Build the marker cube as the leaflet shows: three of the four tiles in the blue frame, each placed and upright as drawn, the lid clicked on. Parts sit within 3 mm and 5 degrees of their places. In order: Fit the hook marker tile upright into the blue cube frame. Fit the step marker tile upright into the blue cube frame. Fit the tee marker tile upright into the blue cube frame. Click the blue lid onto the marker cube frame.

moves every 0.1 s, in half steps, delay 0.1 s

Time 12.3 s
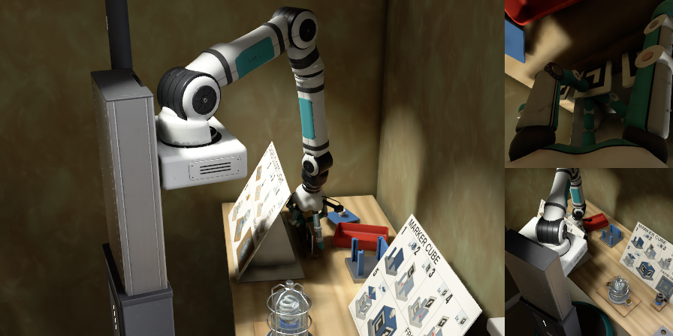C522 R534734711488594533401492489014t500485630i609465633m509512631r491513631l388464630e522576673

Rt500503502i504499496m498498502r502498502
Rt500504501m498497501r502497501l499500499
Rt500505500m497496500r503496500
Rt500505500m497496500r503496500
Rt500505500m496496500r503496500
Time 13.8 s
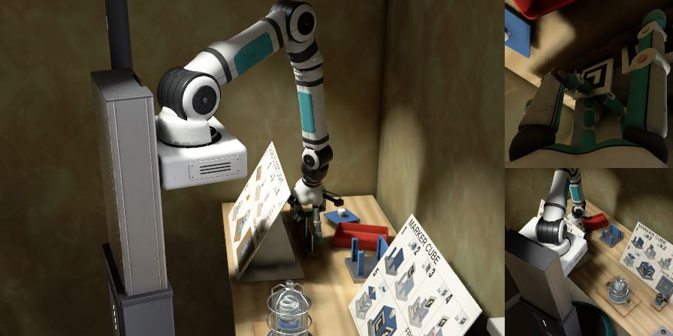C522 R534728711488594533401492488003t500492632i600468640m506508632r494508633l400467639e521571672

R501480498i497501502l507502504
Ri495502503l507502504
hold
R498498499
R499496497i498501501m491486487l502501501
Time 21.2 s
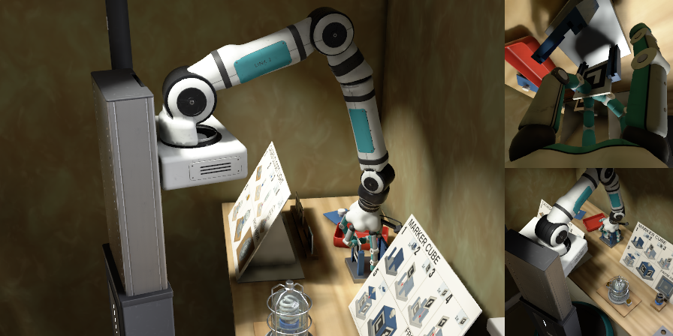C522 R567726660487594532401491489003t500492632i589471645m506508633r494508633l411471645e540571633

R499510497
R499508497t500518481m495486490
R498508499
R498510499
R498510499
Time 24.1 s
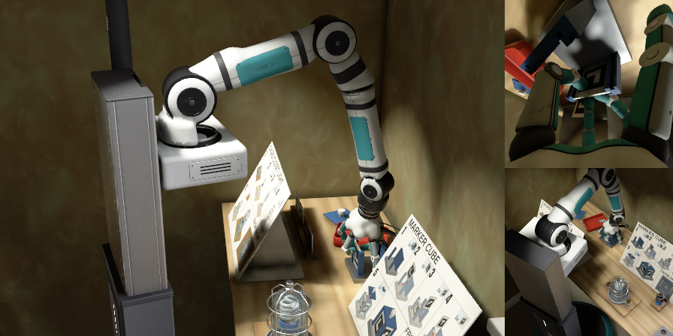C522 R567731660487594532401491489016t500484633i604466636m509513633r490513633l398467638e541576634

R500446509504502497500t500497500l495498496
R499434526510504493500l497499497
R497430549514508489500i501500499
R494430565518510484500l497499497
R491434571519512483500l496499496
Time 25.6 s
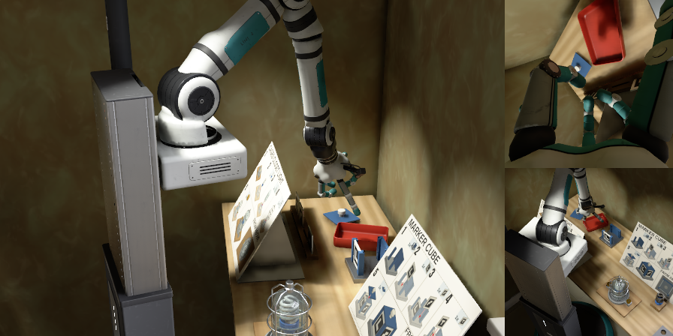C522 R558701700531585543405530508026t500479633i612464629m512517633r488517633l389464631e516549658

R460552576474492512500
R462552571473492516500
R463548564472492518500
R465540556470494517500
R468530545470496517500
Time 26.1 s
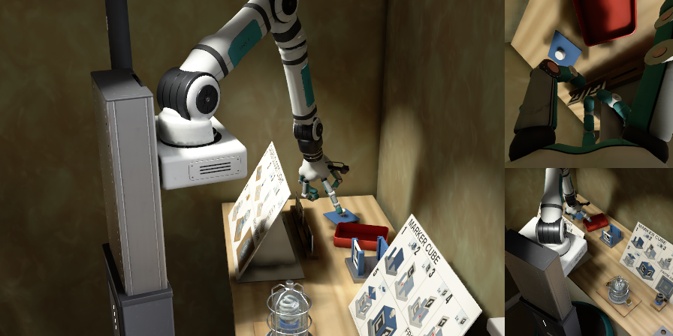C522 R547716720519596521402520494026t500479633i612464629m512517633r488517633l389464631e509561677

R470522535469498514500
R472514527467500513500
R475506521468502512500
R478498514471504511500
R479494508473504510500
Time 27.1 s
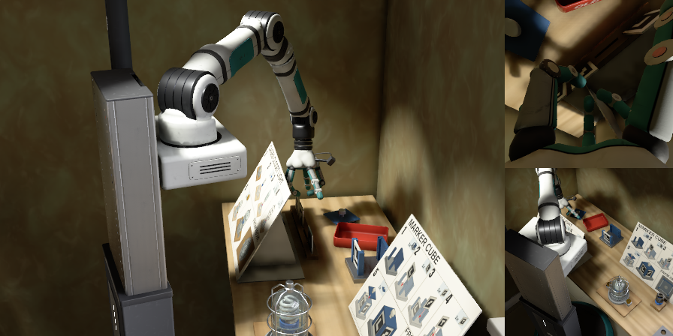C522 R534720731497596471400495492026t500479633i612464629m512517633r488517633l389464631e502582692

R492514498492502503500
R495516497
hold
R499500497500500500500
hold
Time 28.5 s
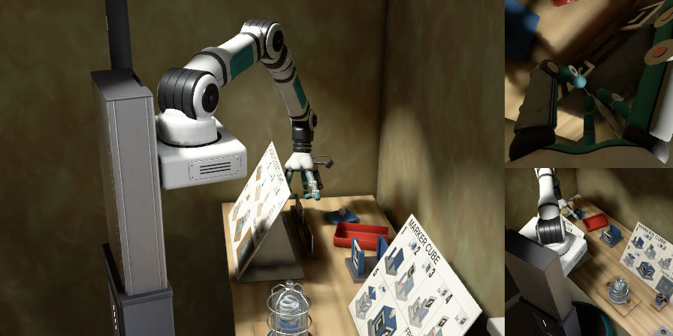C522 R532723730494594465401492494026t500479633i612464629m512517633r488517633l389464631e502587693

R500526496t500502500m499499500r501499500l498499498
R500536496t500502499m499498499r501499499l499499499
R501538498t500505497i496501503m497496497r503496497l501500501
R501534498t500502500i500499500m499498500r502498500l499500499
R499528497t500503498i500500501m498497498r502497498l500500499
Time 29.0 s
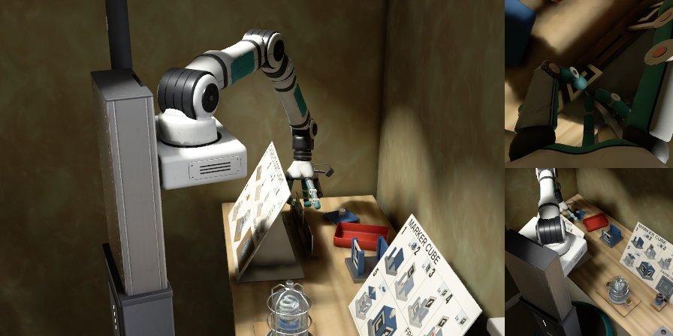C522 R532730730494593465401492494022t500481632i612464630m511515632r489516632l388463630e503594694

R499514497t500508495i497501503m495494496r505494496l502501502
Rt500500501i500500499m500500501r500500501l498499498
Rt500503499i499500500m498498499r502497499l499500499
Rt500497504i505499496m502502503r498502503l496499497
Rt500502502m499498502r501499502
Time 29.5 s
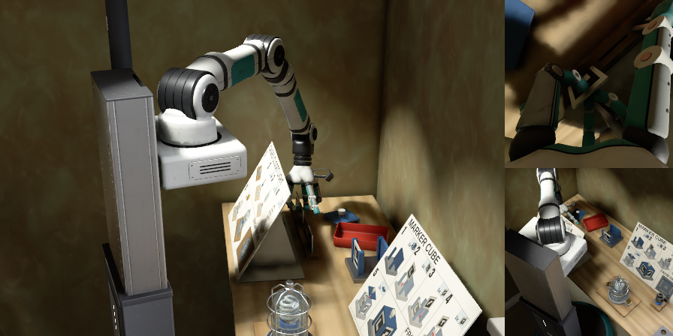C522 R532734730494594465401492494012t500486630i607465634m508512630r492511630l390464632e503597695

Rt500502502r501498502
Rt500504501m498497501r502497501
Rt500504500i502499498m497496500r503496500
Rt500505500m497496500r503496500
Rt500505500m497496500r503496500
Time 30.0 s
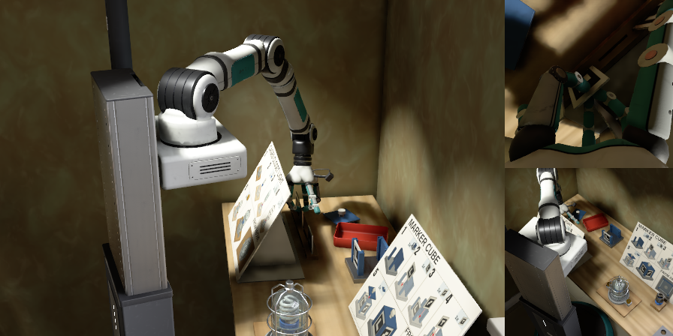C522 R532734730494594465401492494005t500490632i612464631m507509633r493509633l387463629e503597695

Rt500501500m499499499r502498499
Rt500506494i499500500m495494494r505494494l503501502
Rt500512488i496501503m491489488r508490488l506502505
R499496497t500516484i494502505m489486485r511487485l506502505
R499488497i494502505m489487485l506502505
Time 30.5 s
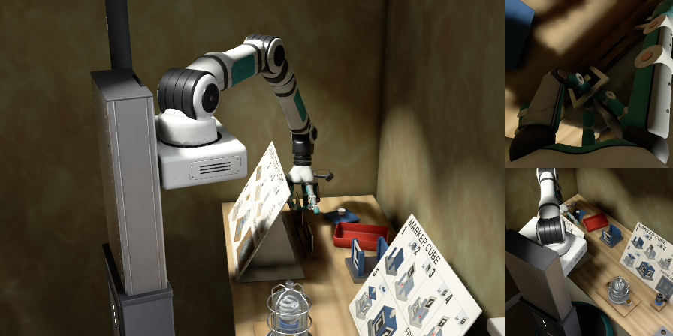C522 R532734730494594465401492494003t500492632i607465634m507508633r493507633l391465632e503597695

R499476497t500517484i496501503m489486485l506502505
R499466497r510486486l506502504
R497462496t500516485i499500501l506502504
R498464499l506502504
R499470497l507502504
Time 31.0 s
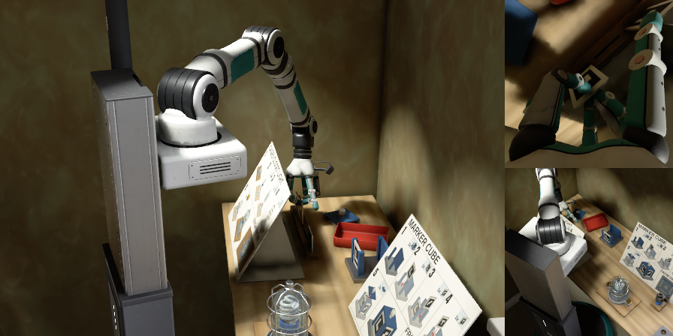C522 R532727730494594465401492494002t500492632i600467640m506508633r494508633l400468639e503592694

R499480497l507502504
Rl506502504
Ri499500500r510486485l505502503
hold
Ri498501501l503501501
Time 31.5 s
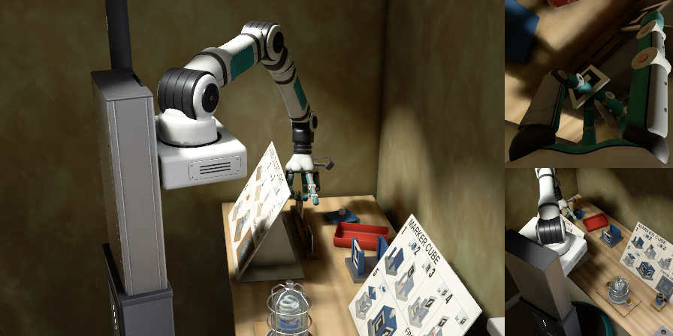C522 R532724730494594465401492494001t500492632i599467640m506508633r494507633l409470644e502588694

R505494489501496498500i495502503
R515490478503492495500
R531488462508488488500i495502503
R544486448509484485500
R558480437511480481500i498501501
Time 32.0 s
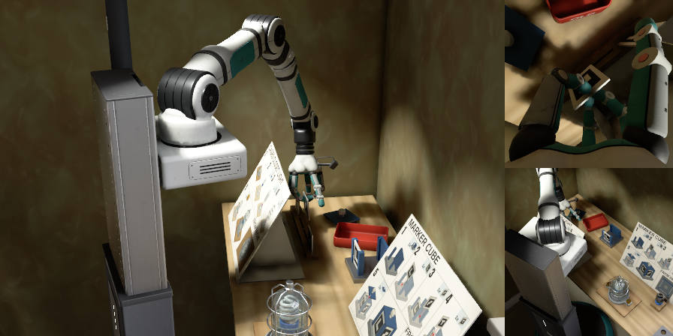C522 R537723725502595468401498487001t500493632i594470643m505507633r494507633l411471645e503584692

R567472432512476479500
R568464430514472480500i498500501
R565460431514470484500
R561458431510470487500
R556458431508468488500
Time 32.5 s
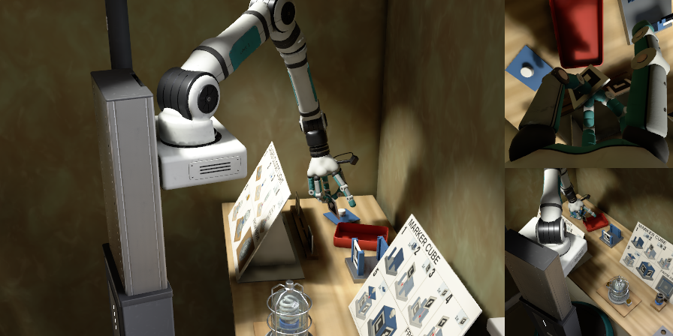C522 R556715707523596483408516465001t500493632i591470645m505507633r494507633l411471645e509567681

R552460432504464491500
R547464429501464494500
R541470431498464495500
R536474433495464496500
R531480435492464498500
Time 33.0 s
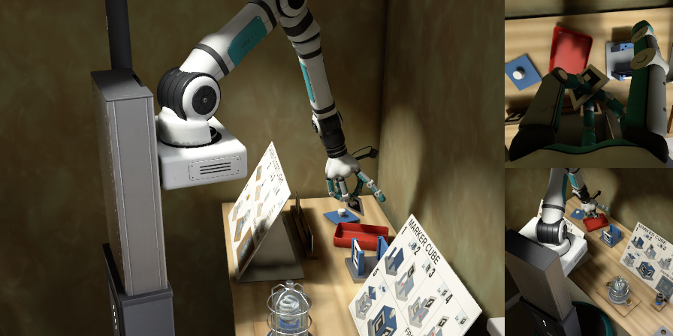C522 R569706690533594495426522437001t500492632i591470645m505508633r494507633l411471645e515555666

R528484436489464499500
R523488436487464499500
R520492439486464498500
R515496441485464499500
R513500444485466499500
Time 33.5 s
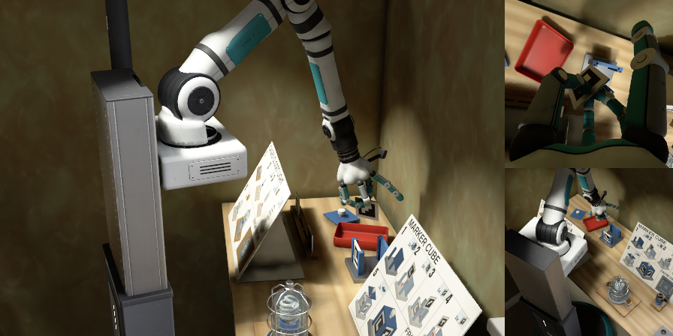C522 R576703673535594496452514414001t500492632i591470645m505508633r494507633l411471645e519551655

R510502445485466499500
R508504446484464501500
R504506449483464503500
R502510453485466504500
R501510456486470502500
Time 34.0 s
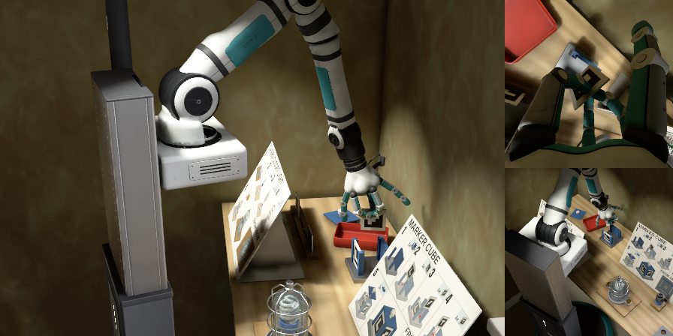C522 R578704660535594494483500402002t500492632i591470645m505508633r494508633l411471645e523550648

R497510463488474501500
R496510471490478502500
R496512476492482503500
R497516483495490502500t500515486m490485484r510486484
R499520493497496501500
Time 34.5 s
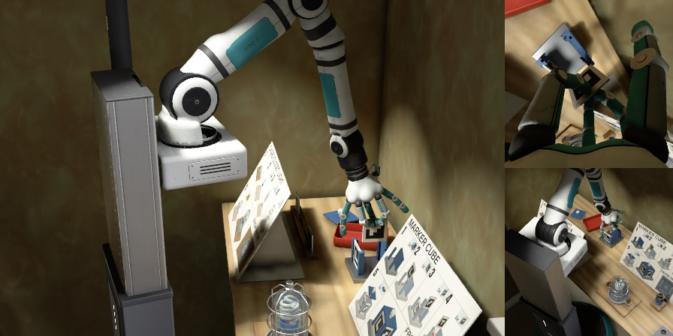C522 R578707652534594492503491400002t500492632i591470645m505508633r494508633l411471645e526552644

R498514499
hold
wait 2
R499498497
hold
hold
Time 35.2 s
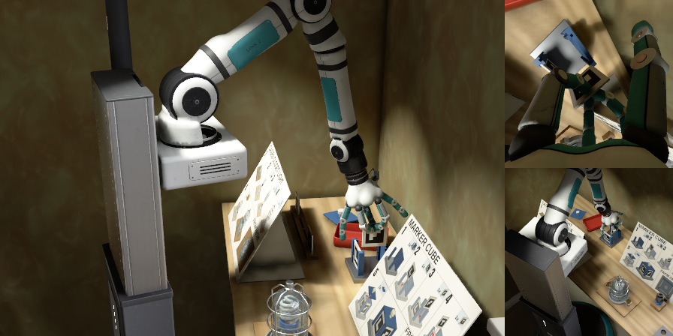C522 R578710652534594492505489401002t500492632i591470645m505508633r494508633l411471645e527555645

hold
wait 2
R498500495500498500500
R499502493
R500504491
R500504491503500499500
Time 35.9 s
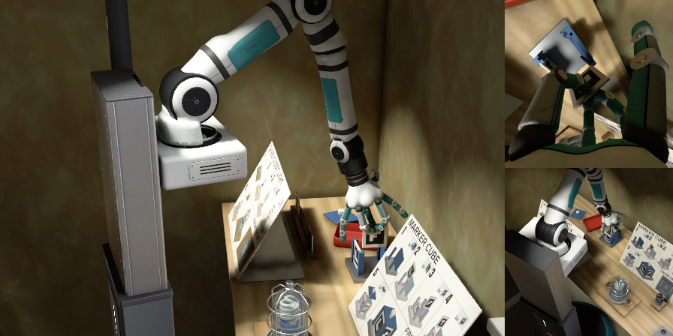C522 R578711651534594492506489401002t500492632i591470645m505508633r494508633l411471645e528555645

R500502491
R500502491
R501504494500498500500
R499504497
R498504499t500515487r510485483
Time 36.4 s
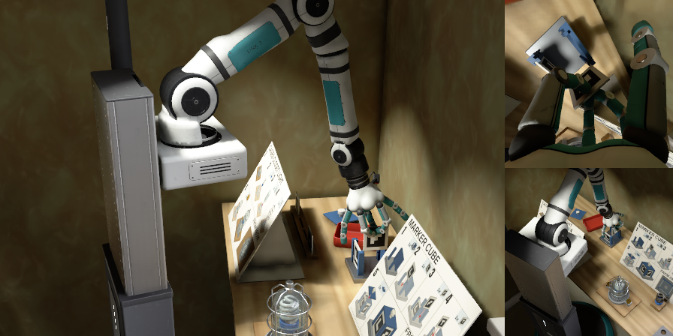C522 R579712650534594493507490401002t500492632i591470645m505508633r494508633l411471645e529556643

R496506498
R497506496
R499506497
R499508497
R499510497
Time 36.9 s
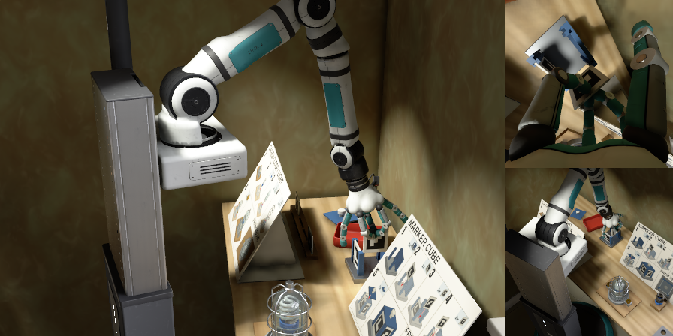C522 R578714650534594493507490401002t500492632i591470645m505508633r494508633l411471645e530557644

R499510497
R499510497
R499510497
R499508497m491484483
R499508497
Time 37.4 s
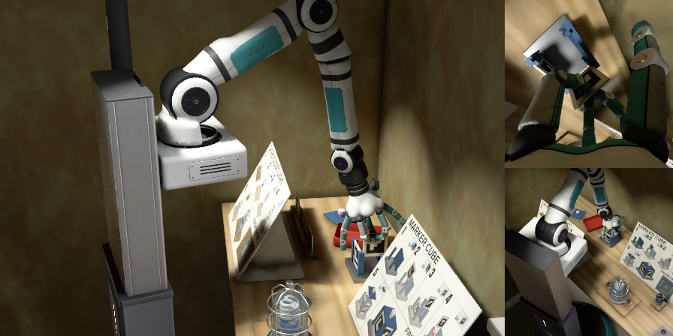C522 R578717650534594493507490401002t500492632i591470645m505508633r494508633l411471645e531560644

R497510496
R497510496
R499510497
R499510497
R499510497
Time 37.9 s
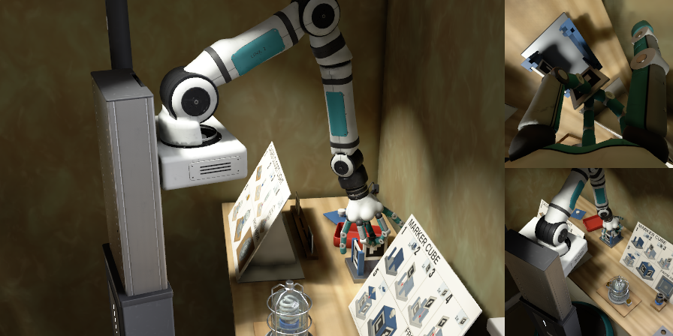C522 R578720650534594493507490401002t500492632i591470645m505508633r494508633l411471645e532563645

R499510497
R499510497
R499510497
R499510497
R497510496
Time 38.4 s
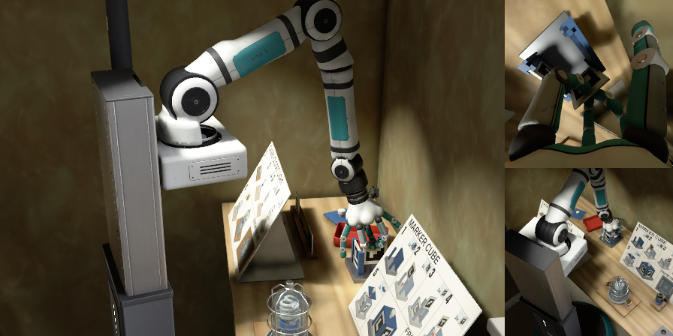C522 R579723650534594493507490401002t500492632i591470645m505508633r494508633l411471645e534565645

R497510496
R499510497
R499510497
R499508497
R499508497t500514488r509484483
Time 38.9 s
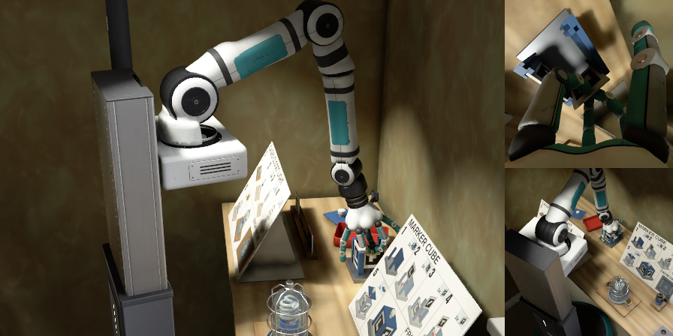C522 R578726650534594493507490401002t500492632i591470645m505508633r494508633l411471645e535568646

R499510497
R499512497
R499510497
R499508497
R499508497
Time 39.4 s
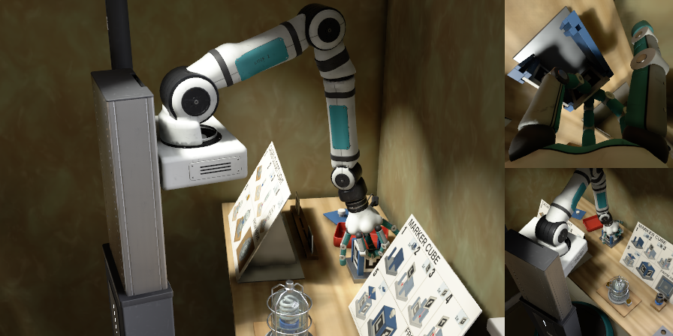C522 R579729650534594493507490401002t500492632i591470645m505508633r494508633l411471645e536571646

R497508496
R497506496
R499504497
hold
hold
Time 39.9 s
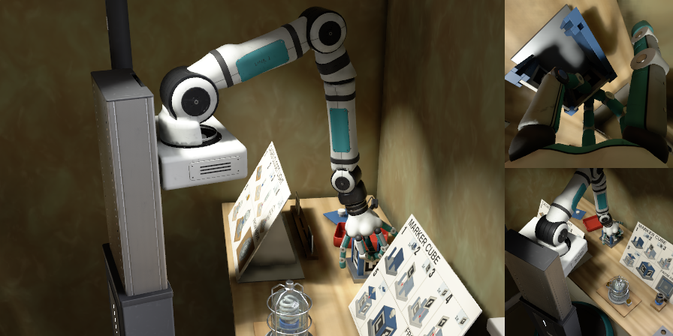C522 R578731650534594493507490401002t500492632i591470645m505508633r494507633l411471645e537573646

Rt500508494m495490491r506490491
Rt500501499m499499499r501499499
Rt500499500m500501500r500501500
Rm500501500r500501500
Rt500499500m500501500r500501500
Rt500499500m500501500
Rt500495499m502504499r498504499
Rt500493500i511497494m503504499r497505499l489496494
Ri513496492r498504499l487496492
Rt500498501i511497492m501502500l484495490
R498492499t500498500i511497491m501502500r499502500l486495490
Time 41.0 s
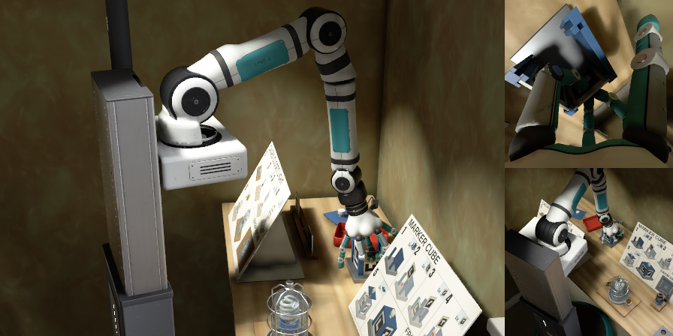C522 R579731650534594493507490401014t500485632i597468642m509512633r491512633l406469642e537573646

R498480499t500496500i511497491m503504500r497504500l489496492
R501460498499500497500m503504500
R505438494502500492500t500497500l497499497
R511422496503502484500i503499497
R519414502506504474500
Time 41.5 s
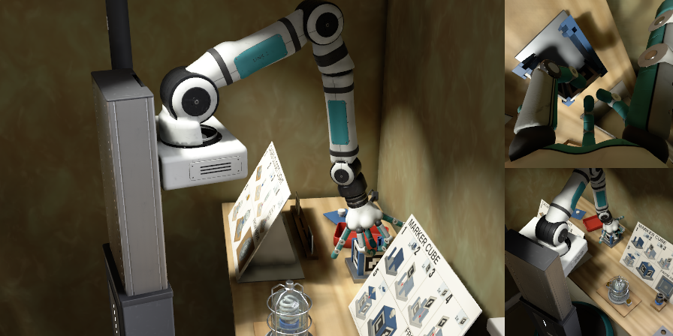C522 R579724649537593493507490401025t500479633i611464631m512516633r488516633l388463630e534566645

R518420522510508469500
R511432547516514470500i502499498
R497448572519522478500l497499498
R483464589524526487500
R472480597524528496500i501500499l497499497
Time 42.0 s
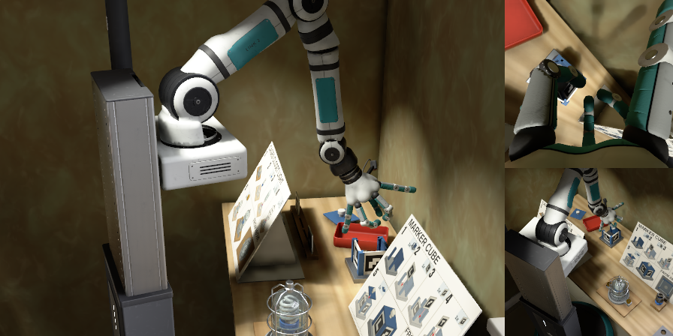C522 R583704659557582498494501400026t500479633i612464630m512517633r488517633l390464632e525554650

R468492597525530503500
R463498598524530509500
R460504594523528513500
R459506591520528514500i502499498
R458510589519528516500
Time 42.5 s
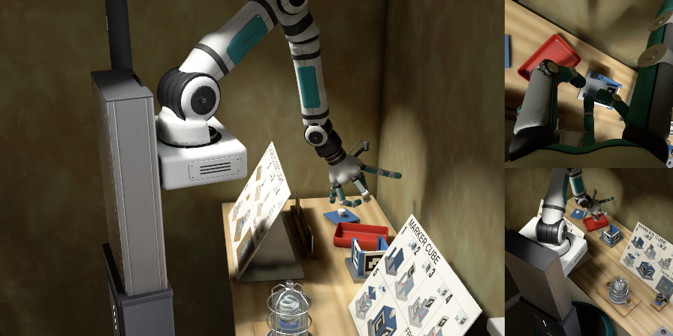C522 R574702686554584500467521408026t500479633i611464631m512517633r488517633l388463629e515553664

R457512586518528517500
R458514580517526517500i501500499
R459512573514526518500
R460514567514526518500
R461514564512526517500i501499499
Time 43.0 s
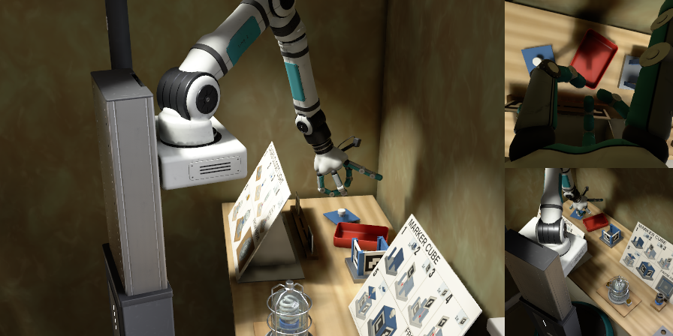C522 R563706709541591501441527424026t500479633i612464630m512517633r488517633l388463629e508557675

R462514562511526519500
R462514562510526520500
R460516563509526519500
R457518564508528521500
R454518565507530523500
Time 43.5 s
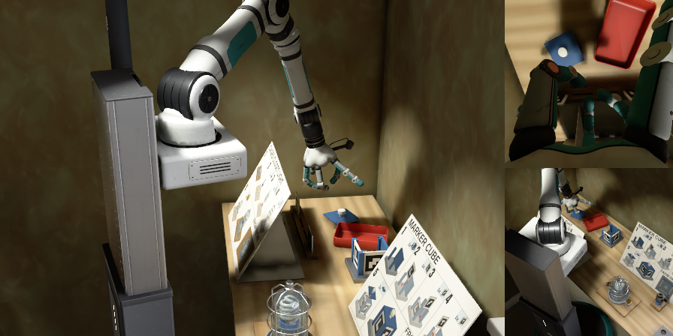C522 R552711726526597501421522443026t500479633i613463629m512517633r488517633l388463629e505563682

R452520564505532522500
R452520559505532522500
R454520556502532523500
R457518550501530522500
R459518540500526520500
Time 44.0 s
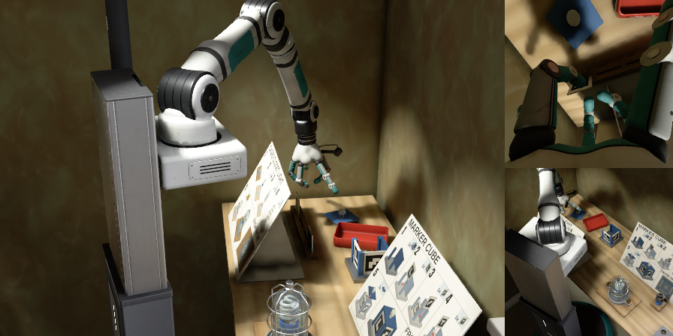C522 R539717744506600500405506469026t500479633i613463629m512517633r488517633l388463629e502574689

R466516530499522515500
R473512520499520513500
R482512509500514509500
R488516501500508504500
R494512499
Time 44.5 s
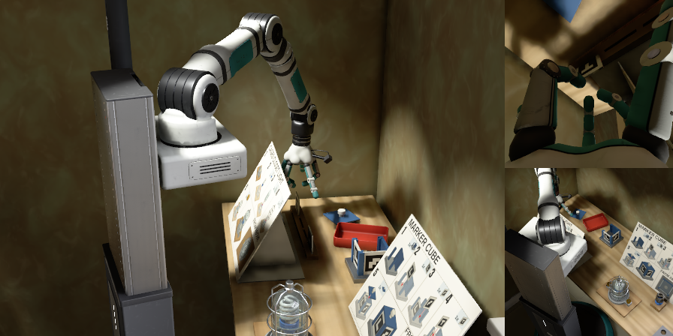C522 R531722752493600499401492489026t500479633i613463629m512517633r488517633l388463629e502583693

R498504499500502500500
hold
hold
hold
hold
R498512499
